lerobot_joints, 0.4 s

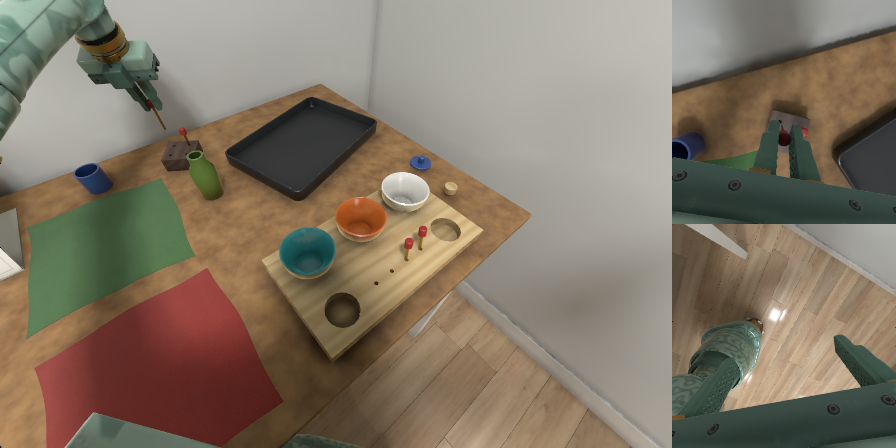R joints 39 142 -28 118 162 -92 25, 312 -477 266, 0 0 -100, 0 -100 0, 110. L joints 98 47 -63 46 100 -106 50, 676 517 141, 27 10 -96, 35 -94 1, 13. Torso joints 216. Base. Head 11 51. Camera 196 15 442, 61 12 -78, 20 -98 0
{"right_j1.pos": 39.1, "right_j2.pos": 142.1, "right_j3.pos": -27.7, "right_j4.pos": 117.6, "right_j5.pos": 162.2, "right_j6.pos": -92.0, "right_j7.pos": 24.9, "right_grip.pos": 100, "left_j1.pos": 98.0, "left_j2.pos": 46.7, "left_j3.pos": -62.8, "left_j4.pos": 46.1, "left_j5.pos": 99.7, "left_j6.pos": -105.5, "left_j7.pos": 49.9, "left_grip.pos": 12, "t1.pos": 215.6, "forward.pos": 0.0, "left.pos": 0.0, "turn_left.pos": 0.0, "pan.pos": 11.4, "tilt.pos": 51.5}

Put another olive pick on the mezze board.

{"right_j1.pos": 39.0, "right_j2.pos": 142.1, "right_j3.pos": -27.7, "right_j4.pos": 117.6, "right_j5.pos": 162.2, "right_j6.pos": -91.9, "right_j7.pos": 24.9, "right_grip.pos": 100, "left_j1.pos": 101.3, "left_j2.pos": 50.9, "left_j3.pos": -65.2, "left_j4.pos": 62.1, "left_j5.pos": 108.9, "left_j6.pos": -115.1, "left_j7.pos": 62.1, "left_grip.pos": 9, "t1.pos": 215.8, "forward.pos": 0.0, "left.pos": 0.0, "turn_left.pos": 0.0, "pan.pos": 11.4, "tilt.pos": 51.5}
